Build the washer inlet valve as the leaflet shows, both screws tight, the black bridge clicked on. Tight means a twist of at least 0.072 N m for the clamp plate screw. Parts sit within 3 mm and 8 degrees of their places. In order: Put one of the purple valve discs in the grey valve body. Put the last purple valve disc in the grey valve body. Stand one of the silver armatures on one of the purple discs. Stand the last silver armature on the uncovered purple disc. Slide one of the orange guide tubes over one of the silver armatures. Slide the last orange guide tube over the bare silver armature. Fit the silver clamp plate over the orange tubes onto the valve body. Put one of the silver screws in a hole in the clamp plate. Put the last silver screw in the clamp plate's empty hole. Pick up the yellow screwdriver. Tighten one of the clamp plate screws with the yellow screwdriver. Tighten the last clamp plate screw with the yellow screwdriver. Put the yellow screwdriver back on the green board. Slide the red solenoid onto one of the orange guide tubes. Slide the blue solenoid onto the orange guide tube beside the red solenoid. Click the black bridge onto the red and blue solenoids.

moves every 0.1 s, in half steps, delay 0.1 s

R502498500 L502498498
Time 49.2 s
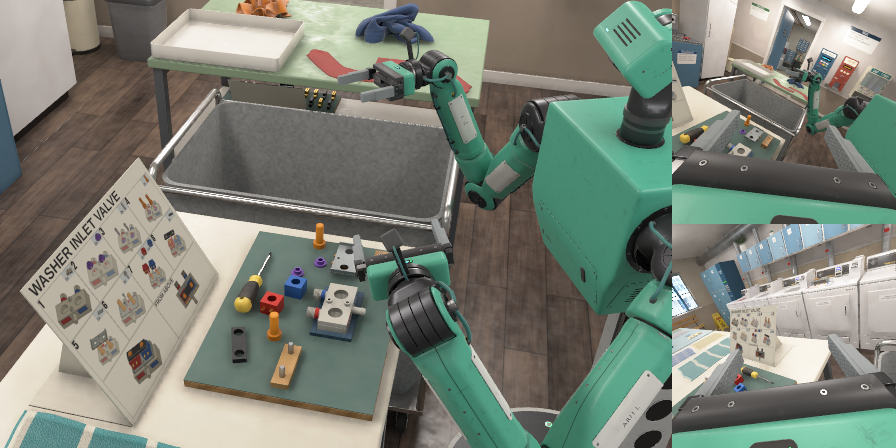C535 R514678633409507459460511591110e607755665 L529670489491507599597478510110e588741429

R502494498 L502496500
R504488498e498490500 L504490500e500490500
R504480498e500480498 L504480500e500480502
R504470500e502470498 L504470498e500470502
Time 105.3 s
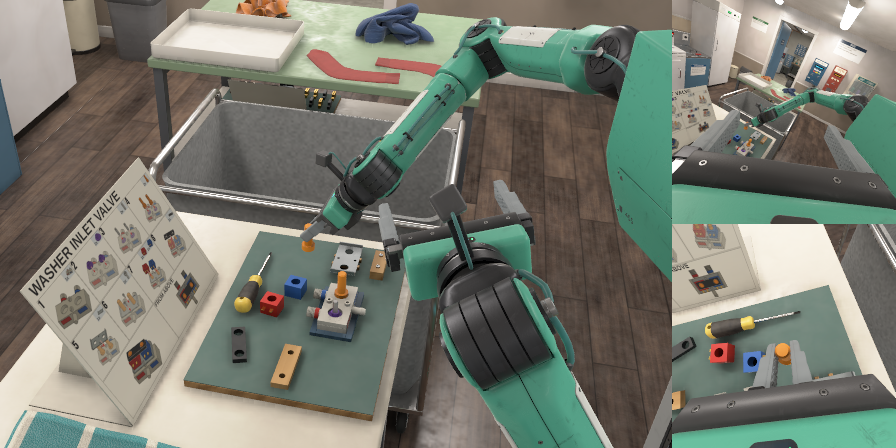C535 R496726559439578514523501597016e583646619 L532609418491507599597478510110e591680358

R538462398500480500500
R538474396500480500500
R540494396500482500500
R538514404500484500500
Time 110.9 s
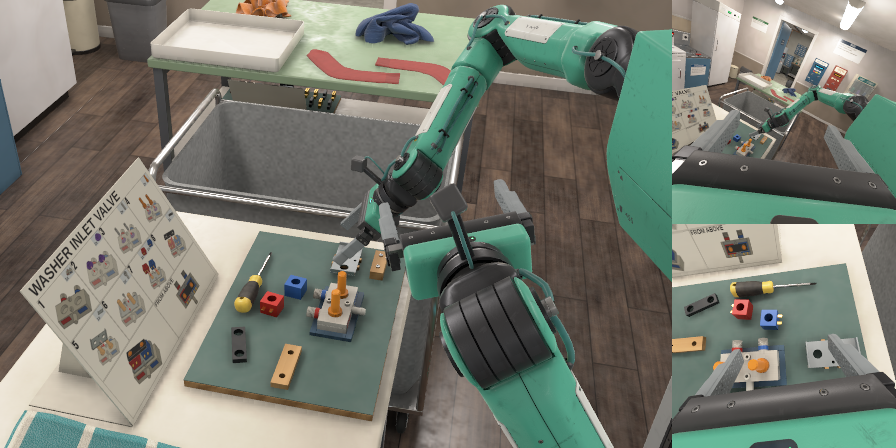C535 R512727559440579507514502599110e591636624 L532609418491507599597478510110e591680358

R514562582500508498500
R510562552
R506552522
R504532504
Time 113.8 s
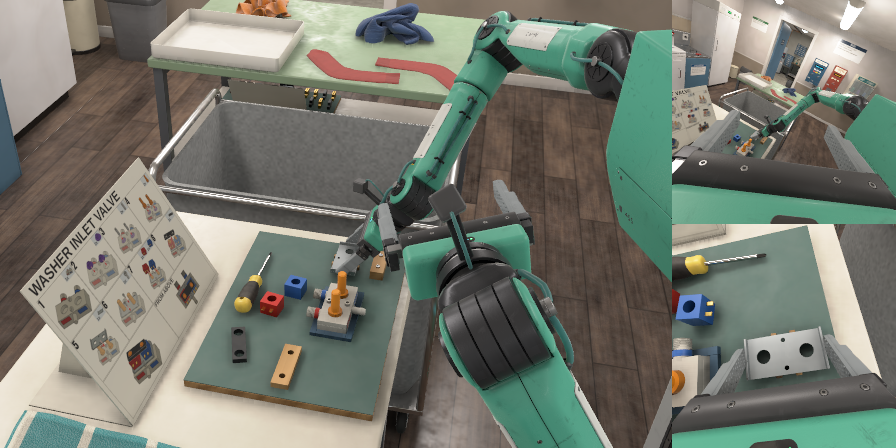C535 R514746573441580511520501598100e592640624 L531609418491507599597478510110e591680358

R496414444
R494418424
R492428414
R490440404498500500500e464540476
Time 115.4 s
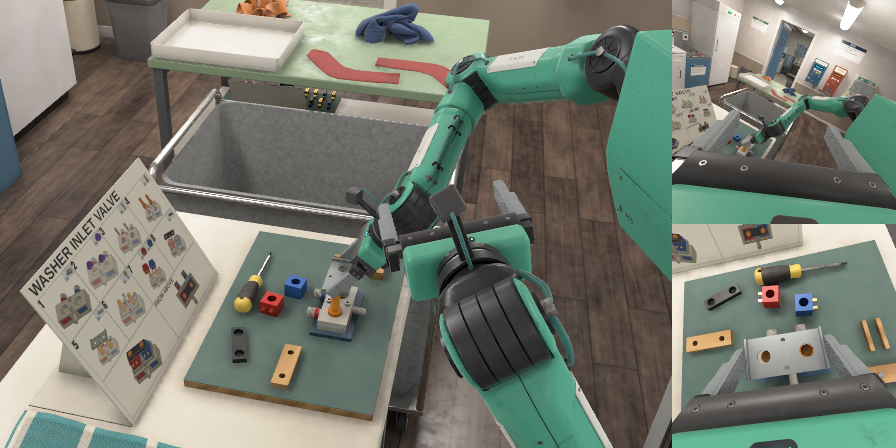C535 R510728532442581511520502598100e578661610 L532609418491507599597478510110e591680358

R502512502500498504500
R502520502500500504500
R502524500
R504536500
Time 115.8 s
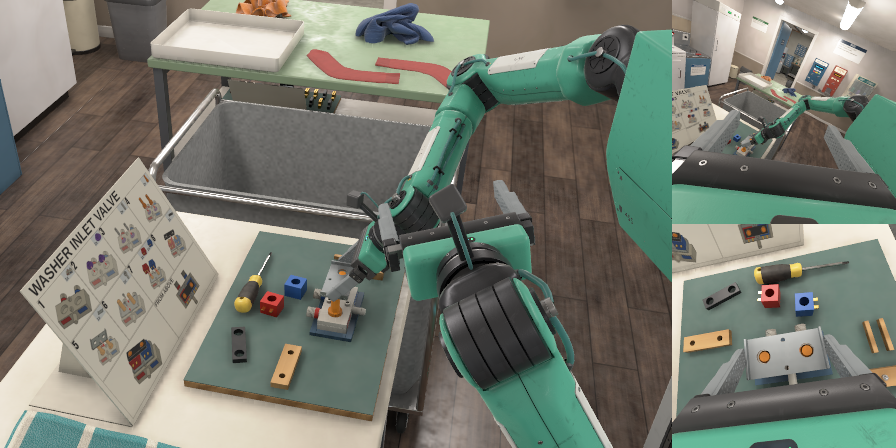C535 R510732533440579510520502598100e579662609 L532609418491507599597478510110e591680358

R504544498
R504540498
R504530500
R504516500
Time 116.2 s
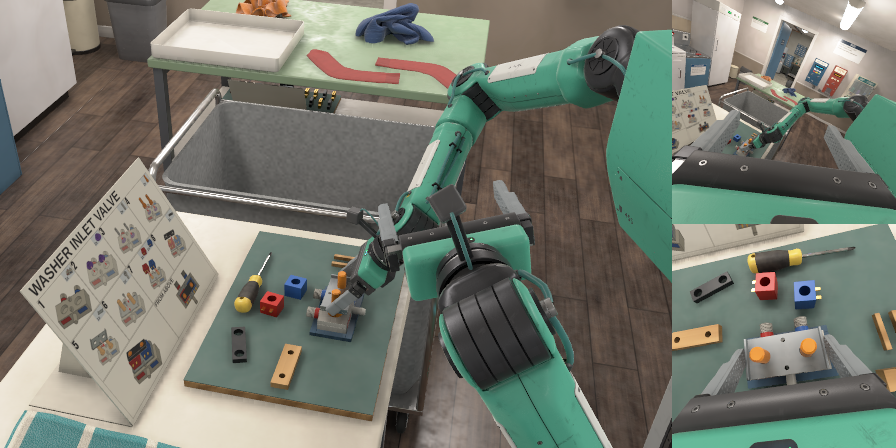C535 R510741533440579511520502598100e580666607 L532609418491507599597478510110e591680358

hold
hold
R502500500500500500500
R502500500500500500510
R502500500500500500508
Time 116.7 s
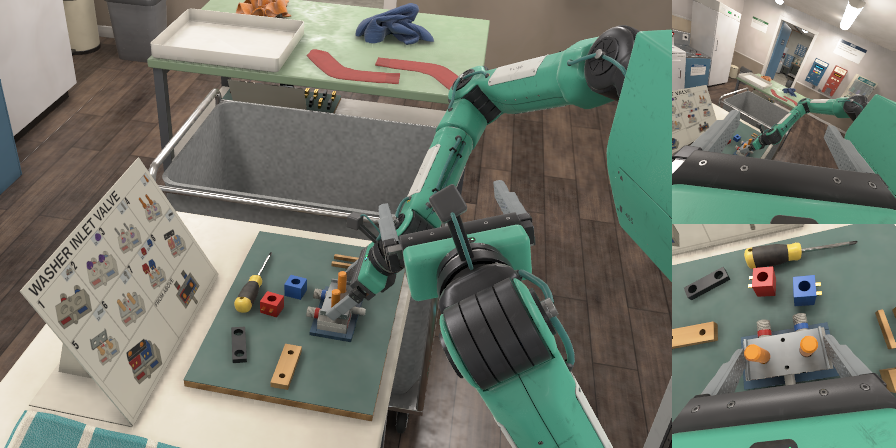C535 R510742533440579511520502598100e580667607 L532609418491507599597478510110e591680358

hold
hold
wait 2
R502494498
R502472500
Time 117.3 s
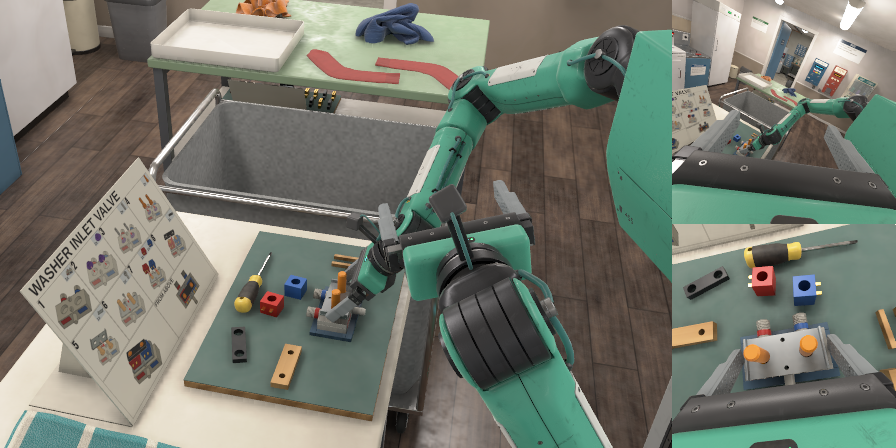C535 R510742533440579511520502598108e580667607 L532609418491507599597478510110e591680358

R502446500
R502436500
R502438500
R502462498
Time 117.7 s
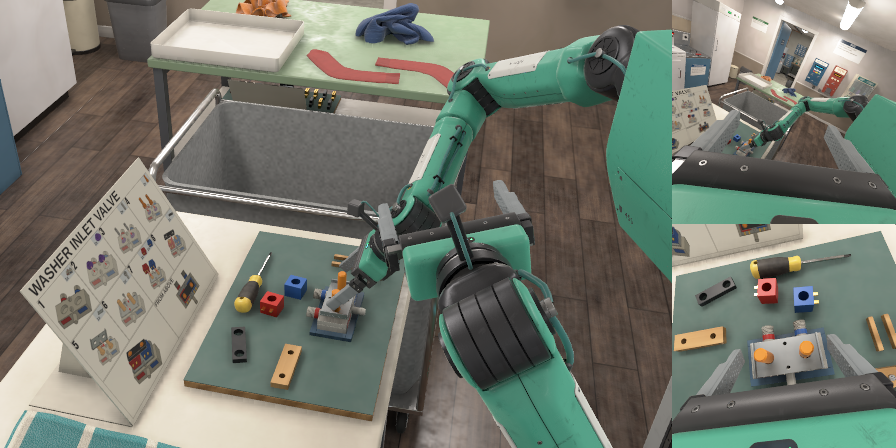C535 R510732533440579511520502598108e579661610 L532609418491507599597478510110e591680358

R502486500
hold
hold
R508478508500506498460
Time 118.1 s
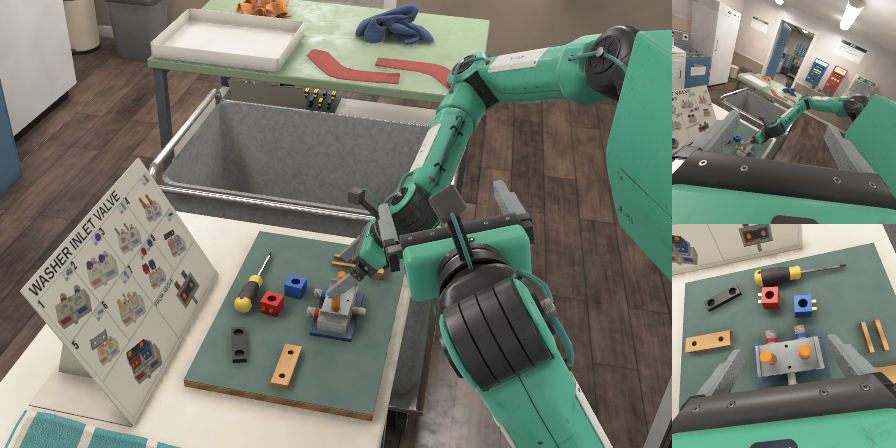C535 R510729533440579511520501598108e579661610 L532609418491507599597478510110e591680358

R514460518498514494460
R522466534494528486460
R530486546492542478460
R534498548488550474460
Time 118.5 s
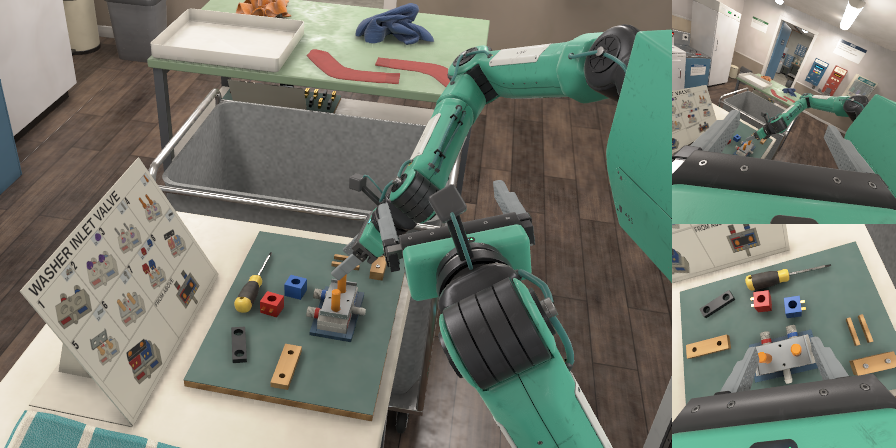C535 R513723539449584517535502594057e579656613 L532609418491507599597478510110e591680358

R534506546486552474473
R534510546484552478500
R534512542484550480500
R534514542482550480500
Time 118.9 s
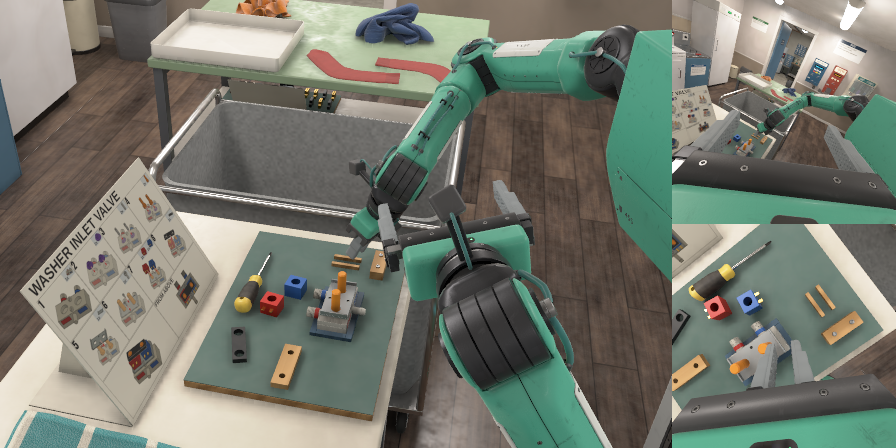C535 R520725549473594522568502573019e582652616 L531609418491507599597478510110e591680358

R532516540478550482500
R532518540476550486500
R530522538476550488500
R530530540476550490500
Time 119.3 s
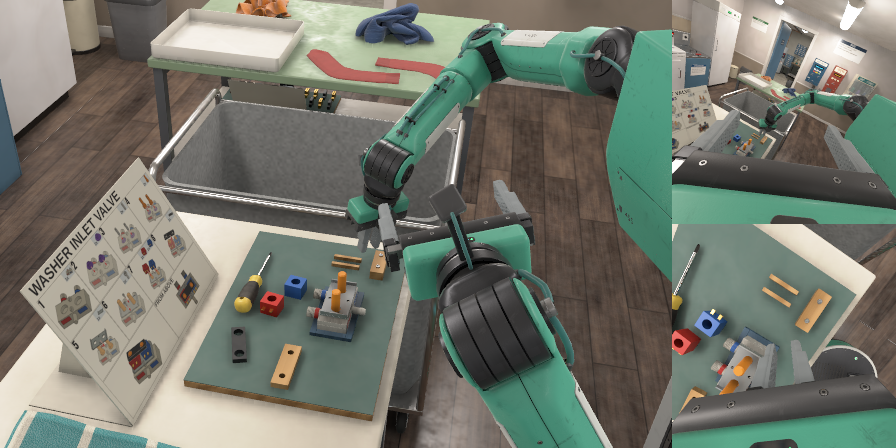C535 R527729558493599513591501542019e587645621 L532609418491507599597478510110e591680358

R528536538476548494500
R520544526484532496500
R510546514492514498500
R506532504
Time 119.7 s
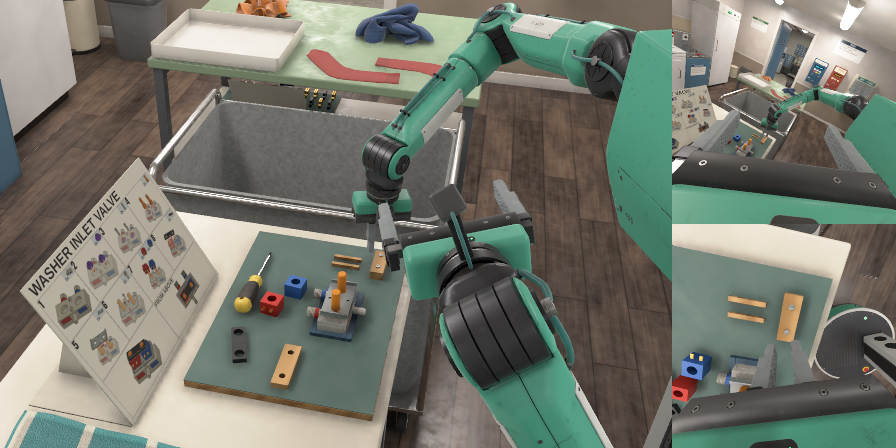C535 R532738565500600499599500514019e591641623 L532609418491507599597478510110e591680358

R504514500
hold
hold
hold
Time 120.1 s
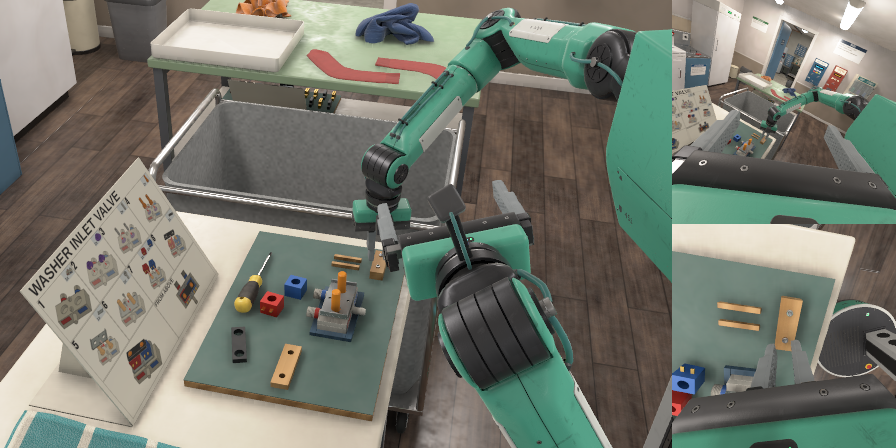C535 R532742565500600498599500514019e591642623 L532609418491507599597478510110e591680358

hold
R504510500
R506522500
R506524500
R502520500
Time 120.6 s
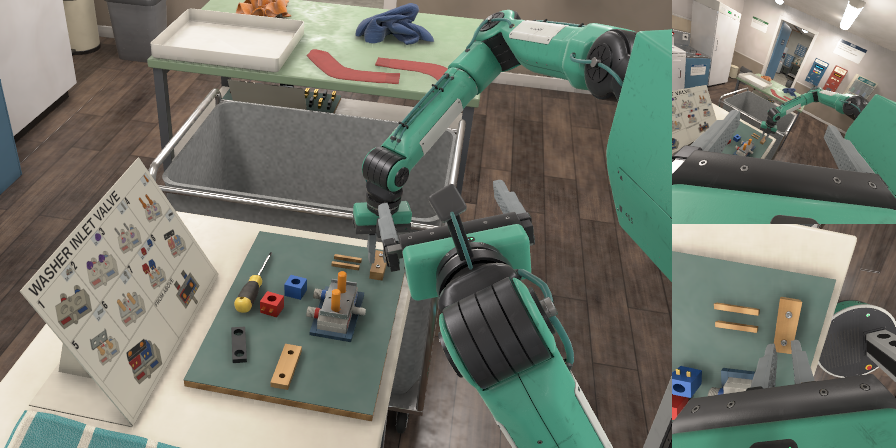C535 R532744565500600498599500514019e591643623 L532609418491507599597478510110e591680358

R502514498
R502506498
hold
hold
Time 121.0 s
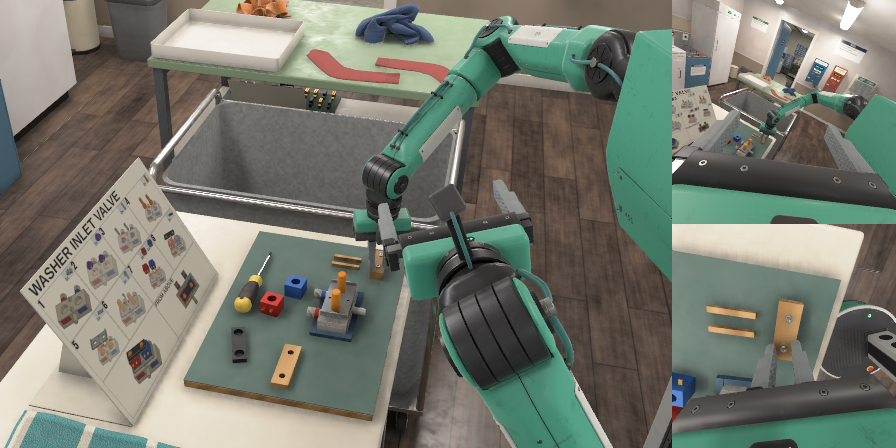C535 R532748565500600498599500514019e591646622 L532609418491507599597478510110e591680358

R502498500500500500488
hold
hold
R502496498500500500497
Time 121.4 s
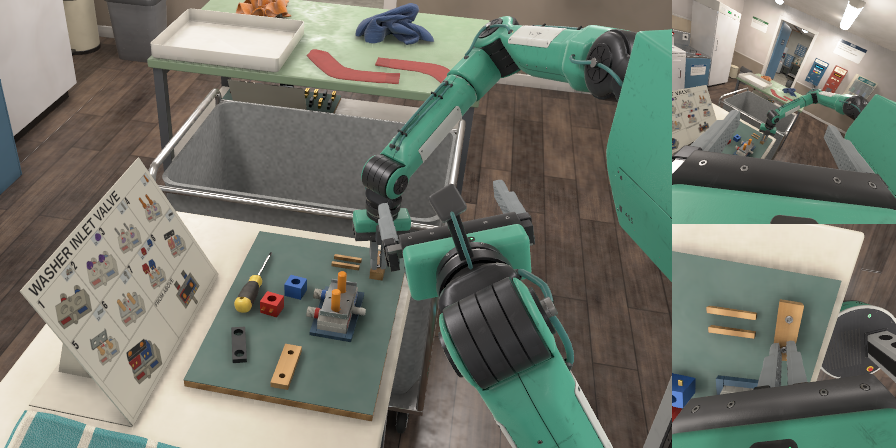C535 R532748566501600498599500514008e591646622 L532609418491507599597478510110e591680358

hold
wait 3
R502476500
R502452496
R492432484500502500500
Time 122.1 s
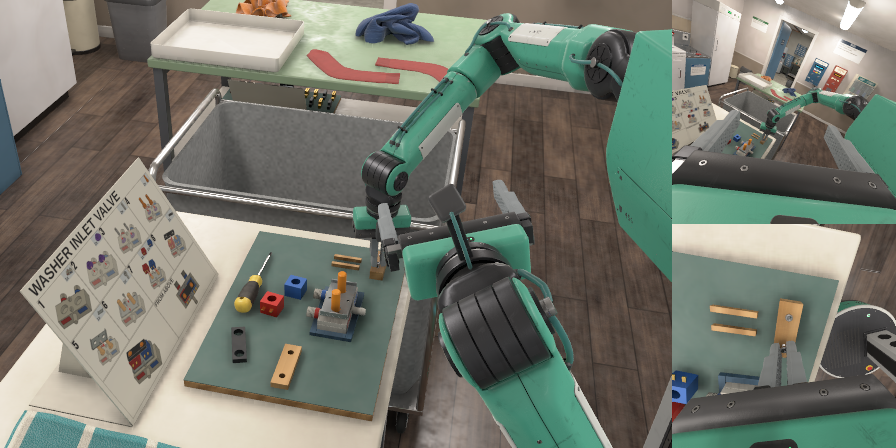C535 R532743565500600498599500514008e591643623 L531609418491507599597478510110e591680358

R480422470500504500500
R466428454500508500500
R456442438500510500500
R450456430500510500500
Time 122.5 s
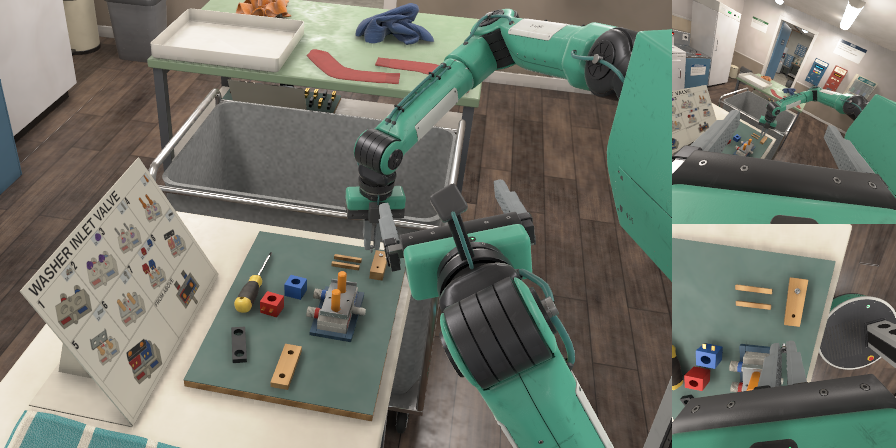C535 R525728556500600498600500509008e587645621 L532609418491507599597478510110e591680358

R446466426500512500500
R444482424500512500500
R446498426500512500500
R456530438500510500500
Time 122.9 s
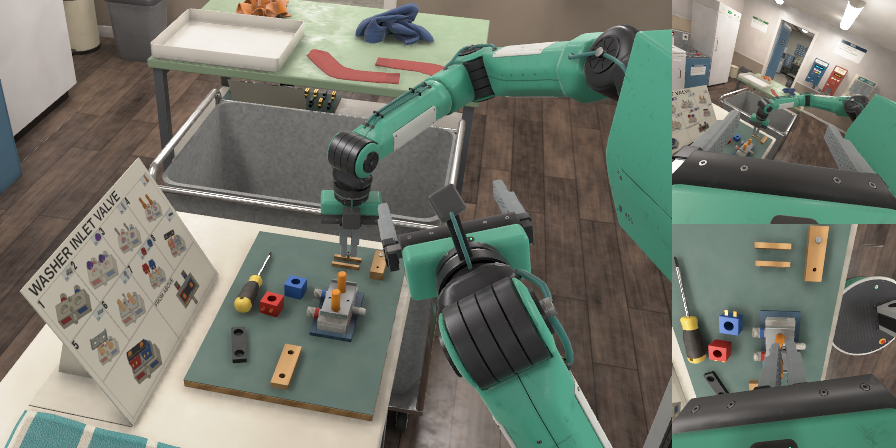C535 R512724540501600498600499500008e576660609 L532609418491507599597478510110e591680358

R468556452500506500500
R482558472
R496546490500502502500
R502526500
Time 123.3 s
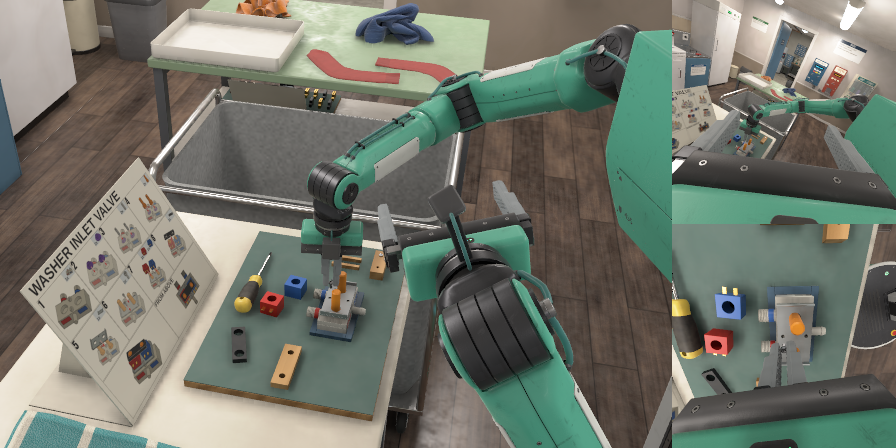C535 R507736534501600498600499496008e572669601 L531609418491507599597478510110e591680358

R504510500
hold
R502500498
hold
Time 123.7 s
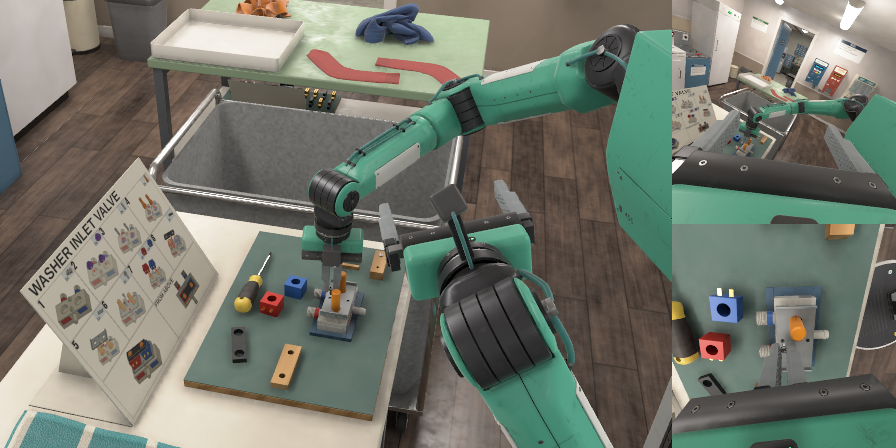C535 R507737534500600498600500496008e572669601 L532609418491507599597478510110e591680358

R502498500
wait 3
R504498500
hold
hold
R502496500
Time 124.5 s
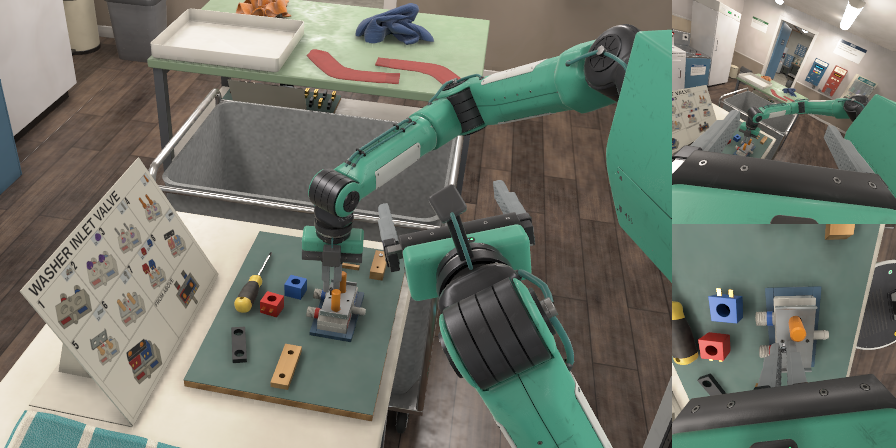C535 R508738534500600498600500496008e572669601 L532609418491507599597478510110e591680358

hold
R500500500
R500504500502498500500
R500508500
R500510500502500500500
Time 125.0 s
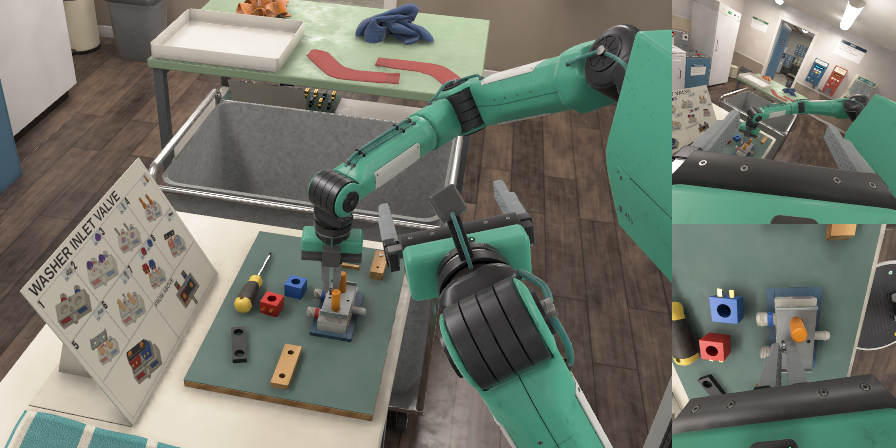C535 R507738534500600499600500497008e572670600 L532609418491507599597478510110e591680358

R502510500
R502508500
R502508500
R502508500
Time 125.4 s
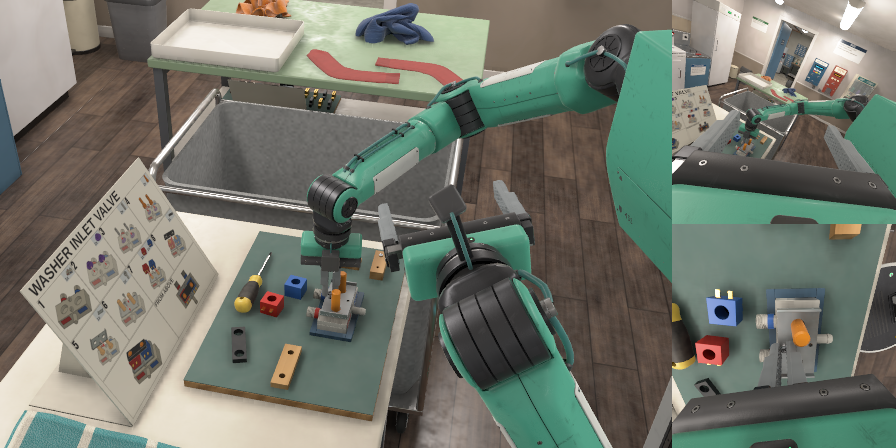C535 R507741534501600500600499497008e572671600 L532609418491507599597478510110e591680358

R502508500
hold
R502498500
hold
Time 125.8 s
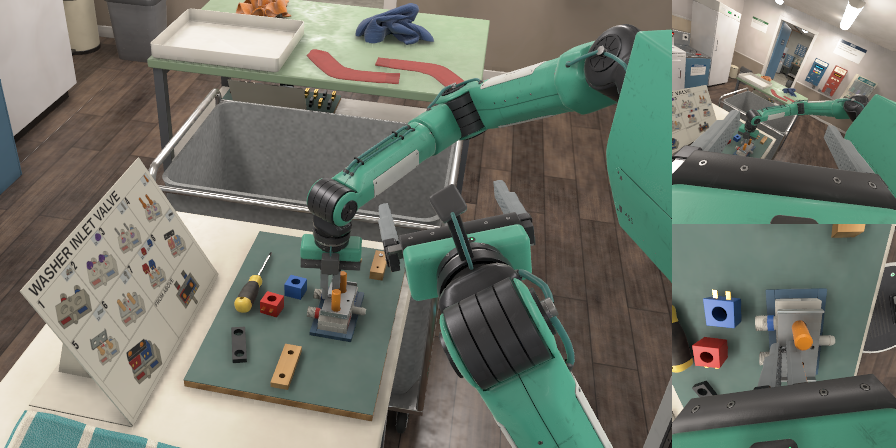C535 R507742534501600500600499497008e572671599 L532609418491507599597478510110e591680358

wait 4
R502498500500500500511
hold
hold
hold
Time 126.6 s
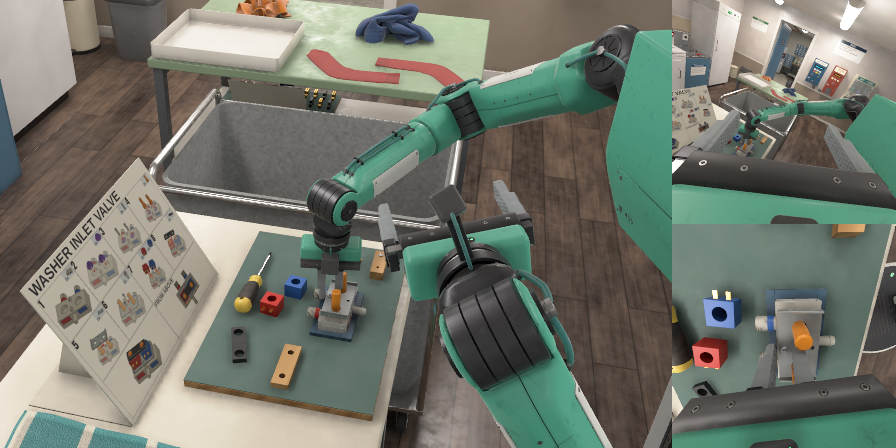C535 R507742534501600500600499497019e572671600 L532609418491507599597478510110e591680358

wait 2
R502496498
R502480498
R502456500
R506432506
R514416516
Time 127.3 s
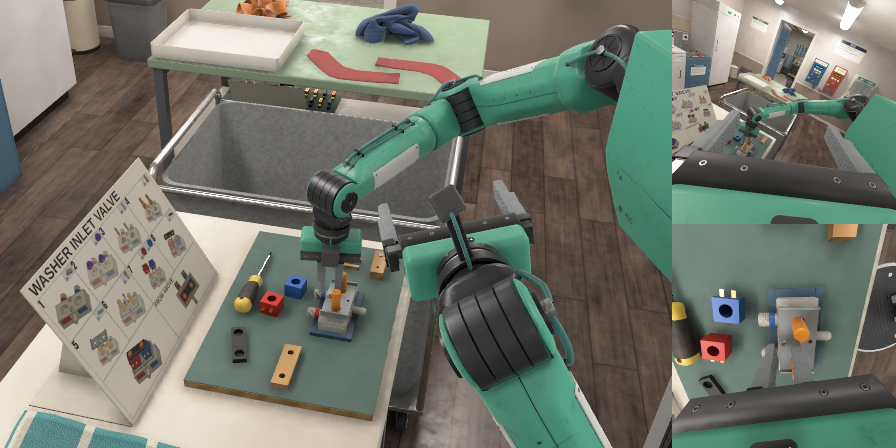C535 R507734535500600500600500497019e572668602 L532609418491507599597478510110e591680358

R530436540500504500500
R548472568500510500500
R558502586500512500500
R560514590500512500500
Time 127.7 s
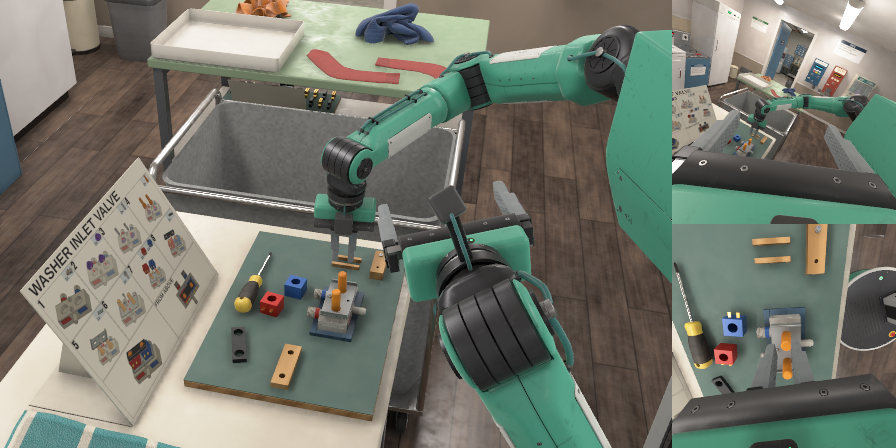C535 R514726545500600500600500492019e577660610 L532609418491507599597478510110e591680358

R558520586498514500500
R556524584498512500500
R556532582500512500500
R554538580500512500500
